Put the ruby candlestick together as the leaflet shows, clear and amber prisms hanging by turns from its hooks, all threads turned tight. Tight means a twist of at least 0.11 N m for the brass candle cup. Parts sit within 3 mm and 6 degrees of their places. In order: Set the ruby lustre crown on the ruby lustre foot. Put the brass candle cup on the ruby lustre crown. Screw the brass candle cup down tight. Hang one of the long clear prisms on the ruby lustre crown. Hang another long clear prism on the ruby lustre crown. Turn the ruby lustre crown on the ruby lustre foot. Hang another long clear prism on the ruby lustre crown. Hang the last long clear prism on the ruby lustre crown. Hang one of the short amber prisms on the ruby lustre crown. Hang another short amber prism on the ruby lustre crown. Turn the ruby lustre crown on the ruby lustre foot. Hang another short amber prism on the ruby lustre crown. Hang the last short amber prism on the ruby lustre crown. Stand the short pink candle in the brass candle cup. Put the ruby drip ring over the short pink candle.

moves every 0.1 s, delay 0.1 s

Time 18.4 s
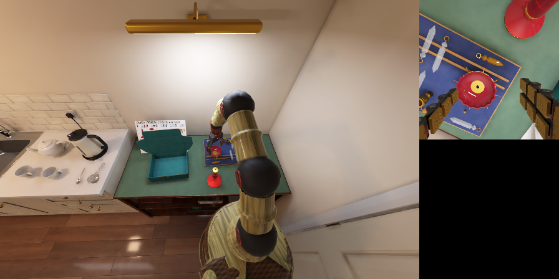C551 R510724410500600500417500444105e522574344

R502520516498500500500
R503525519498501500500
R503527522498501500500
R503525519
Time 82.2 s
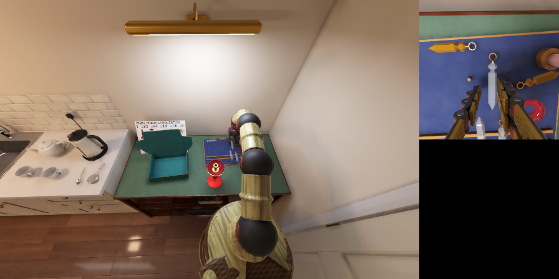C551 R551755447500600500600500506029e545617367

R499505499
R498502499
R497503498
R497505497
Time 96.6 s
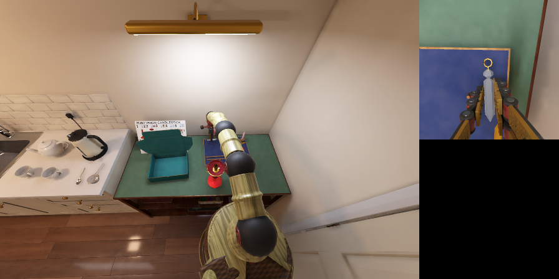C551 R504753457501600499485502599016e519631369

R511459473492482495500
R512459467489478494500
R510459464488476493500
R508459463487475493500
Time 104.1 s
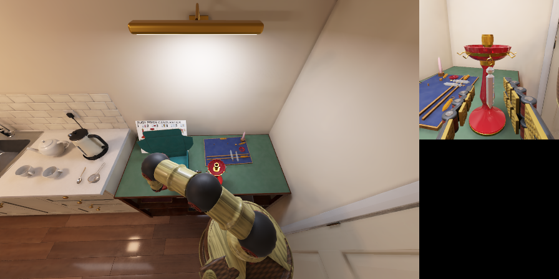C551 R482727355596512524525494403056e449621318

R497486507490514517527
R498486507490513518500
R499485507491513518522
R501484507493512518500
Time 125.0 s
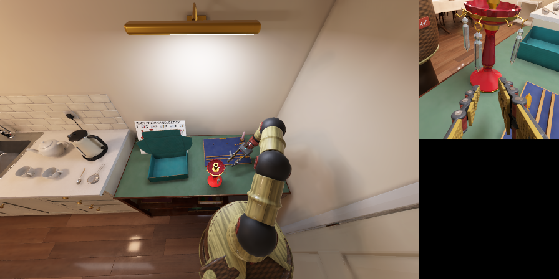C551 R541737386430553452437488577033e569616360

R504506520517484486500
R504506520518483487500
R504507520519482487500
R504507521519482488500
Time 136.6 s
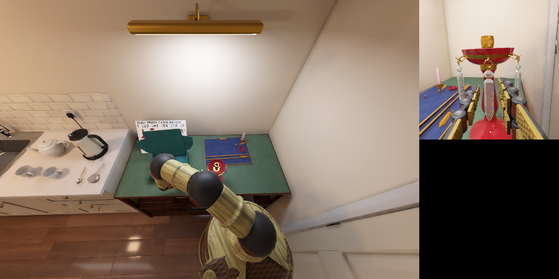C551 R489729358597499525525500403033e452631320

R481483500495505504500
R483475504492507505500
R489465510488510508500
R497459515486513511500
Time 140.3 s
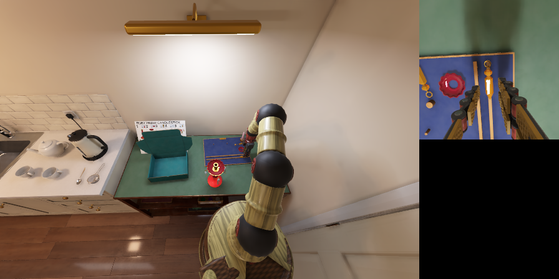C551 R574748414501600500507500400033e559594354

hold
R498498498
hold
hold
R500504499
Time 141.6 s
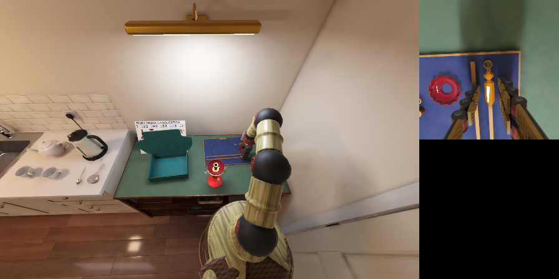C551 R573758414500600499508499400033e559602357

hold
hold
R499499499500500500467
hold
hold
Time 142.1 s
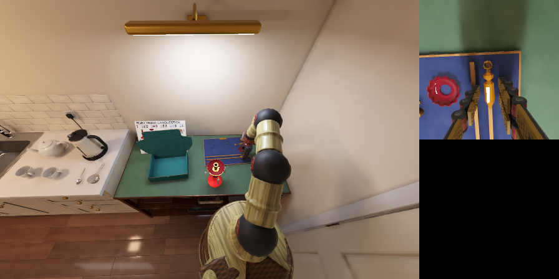C551 R574758414500600500508500400033e560603357

hold
hold
hold
hold
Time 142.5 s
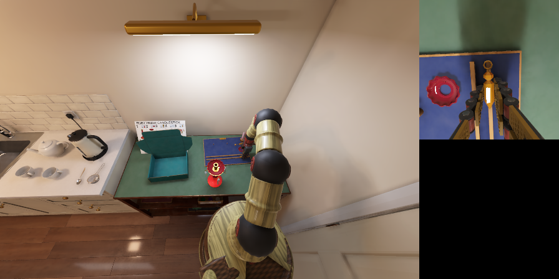C551 R573759414500600500508500400017e560603357

hold
hold
hold
R500494499
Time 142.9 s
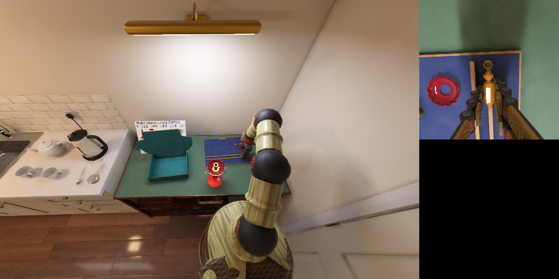C551 R573759414500600500508500400016e560603357

R500490498
R499486497499502500500
R498483496497506502500
R496483495495512504500
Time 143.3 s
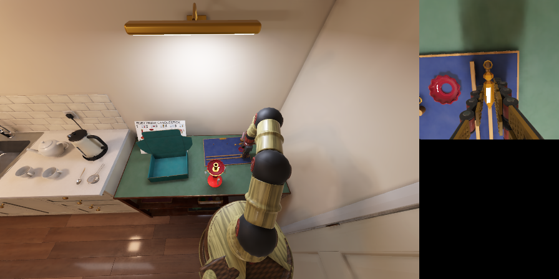C551 R573756413500600499506499400016e559600356

R495485492492518505500
R494489489488524506500
R493492487486528507500
R492494485485530508500
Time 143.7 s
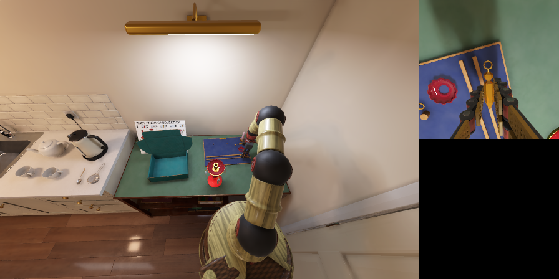C551 R572750411491599489481487403016e561599356

R492493485485530508500
R492493484485530508500
R492493484484529508500
R492492484483529508500
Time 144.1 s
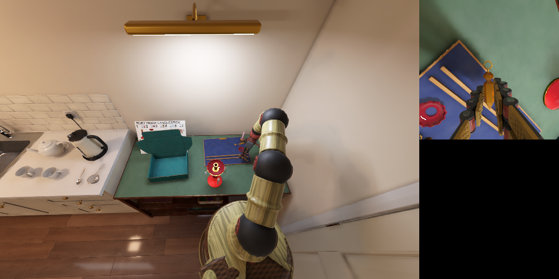C551 R568748404472593476444464425016e567603357

R492493483483529508500
R492493483483528508500
R493492482482527508500
R493492482482527508500
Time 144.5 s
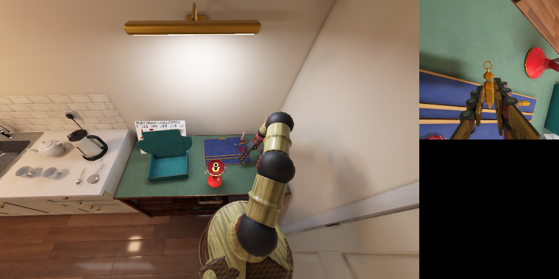C551 R565745398450581470426442466016e574608357

R492492481482527509500
R492491481481526509500
R491491480481525510500
R491492480481525510500
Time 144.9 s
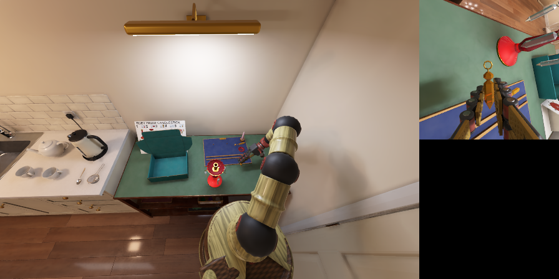C551 R562743392432568473428431507016e583611354

R491492479481524510500
R491491478481524511500
R490490477481523512500
R489490477481522512500
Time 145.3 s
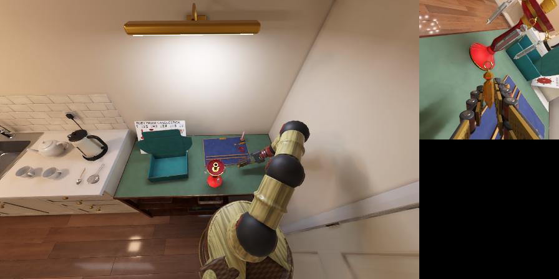C551 R557739382413548487453431556016e591614349

R487489476481522513500
R486489474481521514500
R485489473481521514500
R483489472482520515500
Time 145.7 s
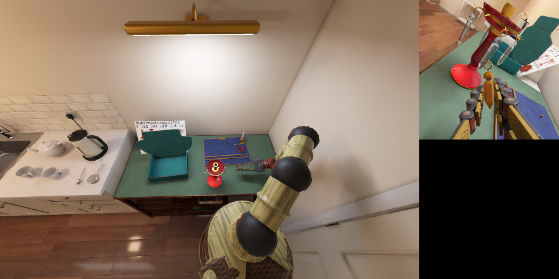C551 R552736373405530507489446584016e599616343

R481488471482520516500
R478488469482519516500
R476487468484518516500
R476488469486516516500
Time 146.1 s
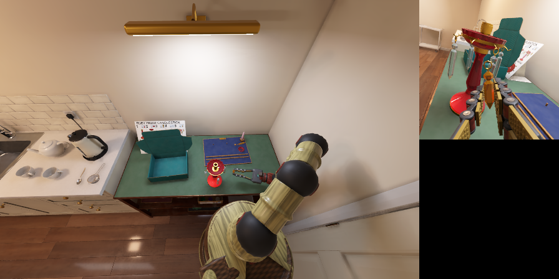C551 R544731361406513530526473593016e605619336

R478490474488514514500
R483492481492510510500
R488494487495506506500
R494497493
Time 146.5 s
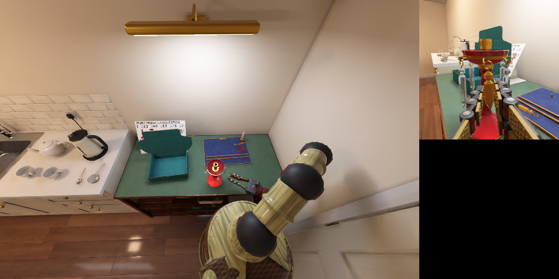C551 R535727351413501549549497587016e609625330

R498498497499500501500
hold
hold
R496498499
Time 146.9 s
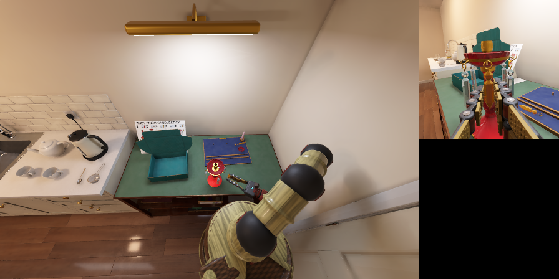C551 R533727349414500550550500586016e610626329

R492498501
R489498503
R488499504
R490500503
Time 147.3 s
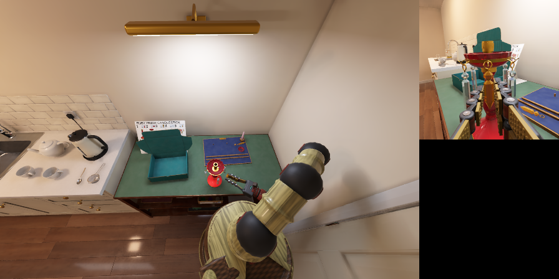C551 R531726350414500550550500586016e607626332

R493501502
R495501501
R496502500
R498502499
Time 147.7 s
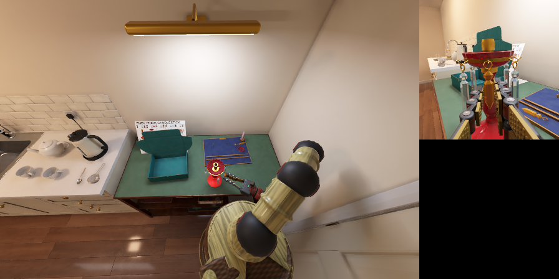C551 R527727352414500550550500586016e604627334

R499501499
hold
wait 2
R500499498501500500517
hold
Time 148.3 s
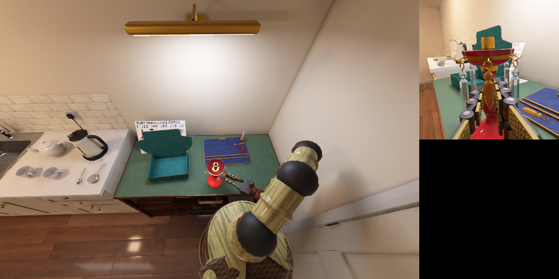C551 R527728352414500550550500586016e604628335

hold
R500499498
hold
hold
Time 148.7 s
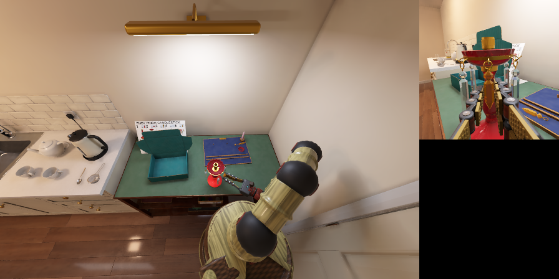C551 R527728352414500550550500586019e604628335

hold
hold
R499499499
hold
hold
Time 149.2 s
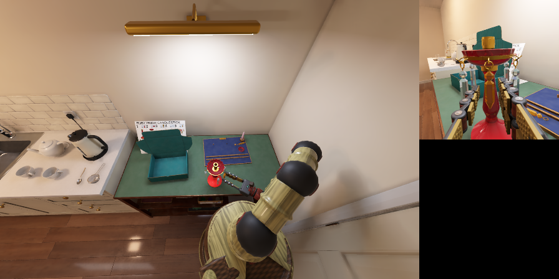C551 R527728352414500550550500586033e604628335

R503498497
R507498495
R513499495499498499500
R519500497498496497500
R525502506497493495500
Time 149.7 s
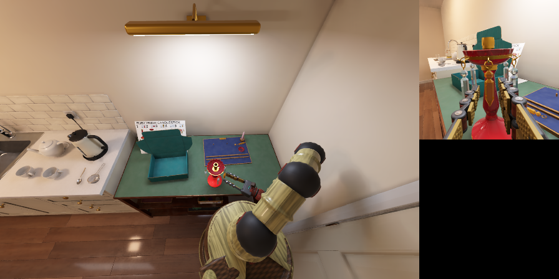C551 R530728351413500550550500587033e607628332

R528504515496490492497
R528506527494486488500
R527508536493484485500
R525509541493483483500
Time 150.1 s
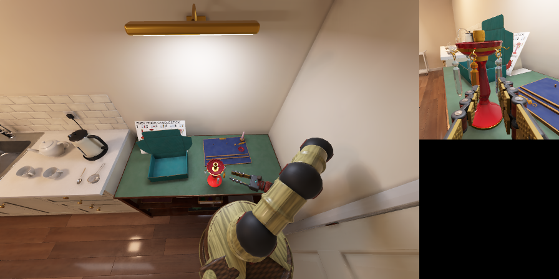C551 R540730355409510539540501592033e607618334

R523509543493483482500
R521508545495485481500
R518509546496486480500
R515509546497487478500
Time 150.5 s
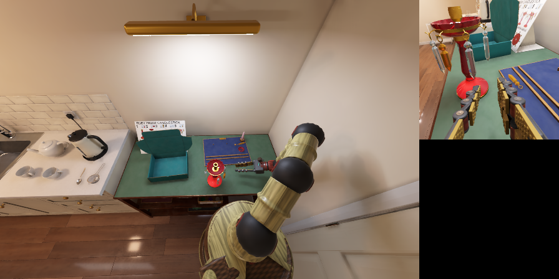C551 R552735376409540511513504599030e597608343

R512509548498488477497
R510509550500488477500
R509509551501489477496
R508509551503490477500
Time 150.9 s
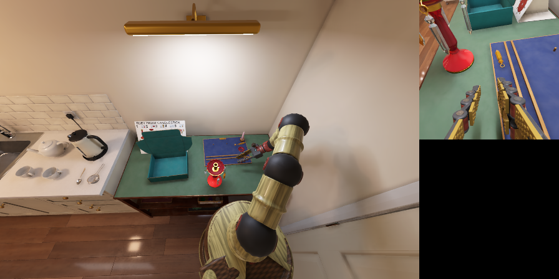C551 R559740397426567492496507600030e584605353

R508509551505490477500
R508508551507491477500
R508508551509491477500
R508507550509491477500
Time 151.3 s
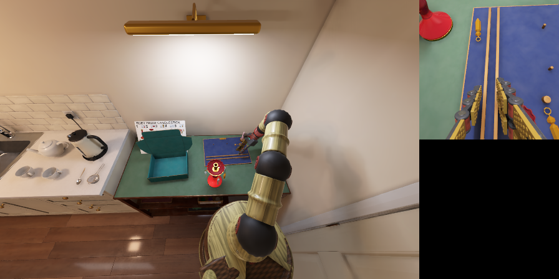C551 R563745420454588487483505598026e571607361

R508507548509491477500
R509506543509492479500
R509505535508494482500
R507503523506496487500
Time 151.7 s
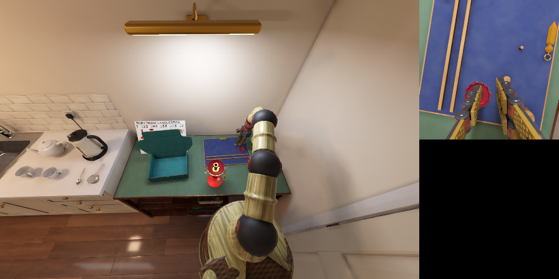C551 R567748439482598493472501596026e559612366

R505501513504497491500
R503500504
hold
hold
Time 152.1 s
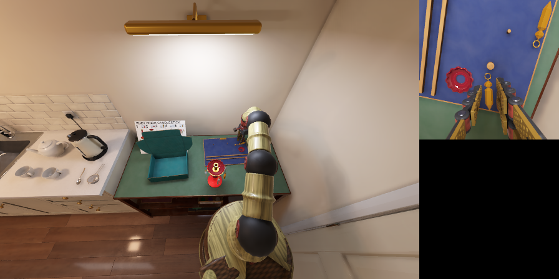C551 R570749449500600500467500594026e555615368

hold
hold
hold
R501503498
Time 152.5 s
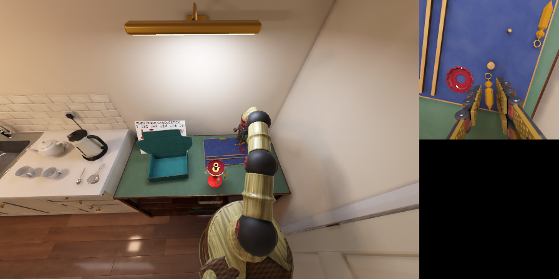C551 R570749449500600500467500594026e555614368

R503509497
R504516496
R504518497
R503516498
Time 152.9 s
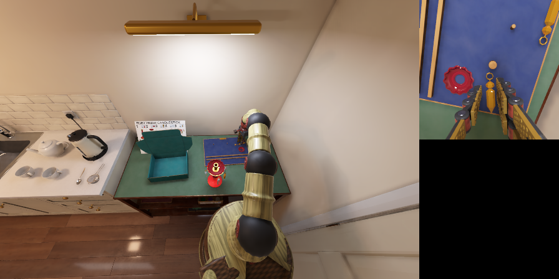C551 R571754449500600500467500594026e556618368

R501511499
R500507498
R499504498
hold
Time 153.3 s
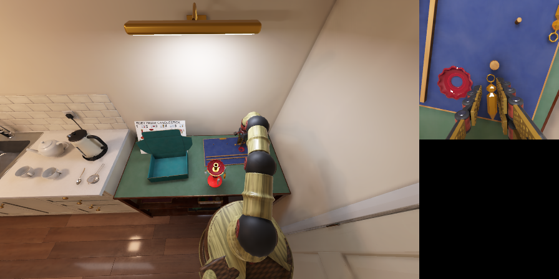C551 R572760448500600500467500594026e557623369

hold
hold
R499499498500500500474
hold
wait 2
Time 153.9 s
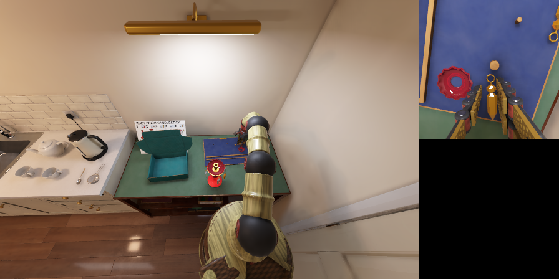C551 R572760449500600500467500594026e557623369

hold
hold
hold
hold
